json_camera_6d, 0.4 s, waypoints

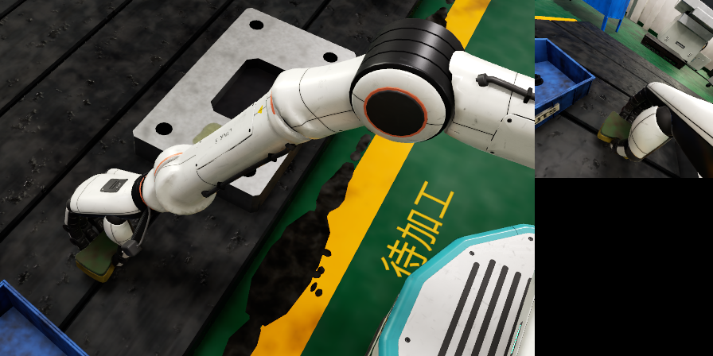R -296 124 1162, -19 65 73, -88 -44 17, 44, tips 22 28 177, 29 94 178, 5 92 178, -18 88 173, -39 89 155. Camera 1164, 10 -60 -79
{"arm": {"position": [-0.296, 0.124, 1.162], "rotation": [-0.436, 0.615, -0.657, -0.880, -0.443, 0.169], "gripper": 0.044, "thumb": [0.022, 0.028, 0.177], "index": [0.029, 0.094, 0.178], "middle": [0.005, 0.092, 0.178], "ring": [-0.018, 0.088, 0.173], "little": [-0.039, 0.089, 0.155]}}

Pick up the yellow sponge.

{"arm": {"position": [-0.251, 0.064, 1.150], "rotation": [-0.428, 0.616, -0.662, -0.886, -0.430, 0.172], "gripper": 0.028, "thumb": [0.022, 0.036, 0.176], "index": [0.029, 0.092, 0.178], "middle": [0.005, 0.090, 0.177], "ring": [-0.018, 0.087, 0.173], "little": [-0.039, 0.090, 0.155]}}
